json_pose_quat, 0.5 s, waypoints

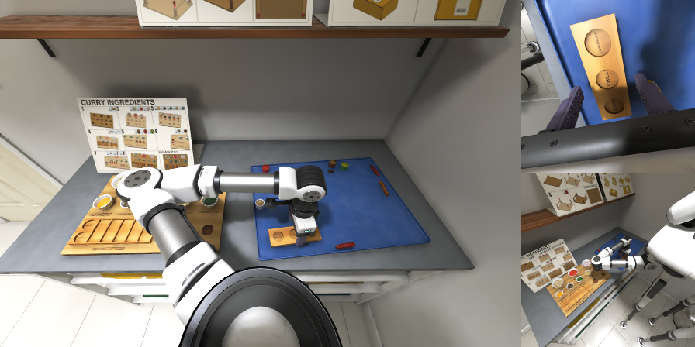R 509 -109 57, 0 0 -100, 99 14 0, 72. Base. Head 0 48. Camera 249 0 603, 67 0 -74, 0 -100 0
{"arm": {"position": [0.509, -0.109, 0.057], "rotation": [0.000, -0.657, -0.754, 0.001], "gripper": 0.072}, "base": [0.000, 0.000, 0.000], "head": [0.000, 0.837]}

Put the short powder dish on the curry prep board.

{"arm": {"position": [0.507, -0.109, 0.023], "rotation": [0.000, -0.656, -0.755, 0.001]}, "head": [-0.002, 0.837]}
